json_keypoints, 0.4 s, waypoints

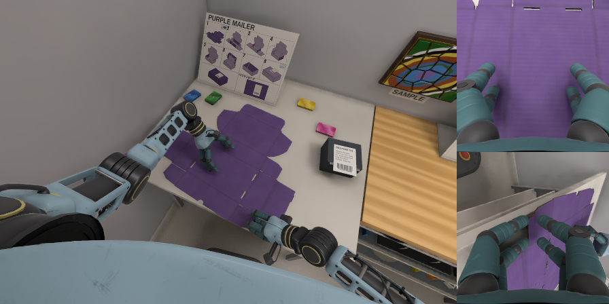R 266 -32 841, 24 68 -70, 22 66 72, 11, tips 19 -13 131, 19 14 131, -19 14 131, -19 -13 131. L 478 130 847, -20 -61 -77, -95 31 0, 100, tips 19 58 131, 19 -58 131, -19 -60 131, -19 60 130. Base. Head 13 59. Camera 110 12 1515, 51 12 -85, 23 -97 0
{"right": {"points": [237.5, -113.4, 924.2, 262.3, -42.1, 829.8, 269.1, -21.9, 851.7], "thumb": [18.6, -13.0, 130.6], "index": [18.6, 13.8, 131.4], "middle": [-18.6, 13.8, 131.4], "ring": [-18.6, -13.0, 130.8]}, "left": {"points": [502.2, 203.2, 938.9, 421.3, 149.0, 846.7, 535.1, 111.4, 846.8], "thumb": [18.6, 57.8, 131.2], "index": [18.6, -58.2, 131.1], "middle": [-18.6, -59.7, 130.7], "ring": [-18.6, 59.8, 130.5]}, "base": [0.0, 0.0, 0.000], "head": [0.235, 1.027]}

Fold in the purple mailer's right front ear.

{"right": {"points": [244.1, -97.4, 948.7, 268.0, -27.2, 852.7, 275.9, -4.4, 877.6], "thumb": [18.6, -17.7, 132.4], "ring": [-18.6, -17.4, 132.4]}, "left": {"points": [502.1, 204.7, 926.2, 420.1, 151.2, 834.5, 533.5, 112.1, 834.3], "thumb": [18.6, 57.9, 131.2], "index": [18.6, -58.4, 131.6], "middle": [-18.6, -47.9, 133.6], "ring": [-18.6, 40.7, 134.3]}, "base": [0.1, 0.0, 0.000]}
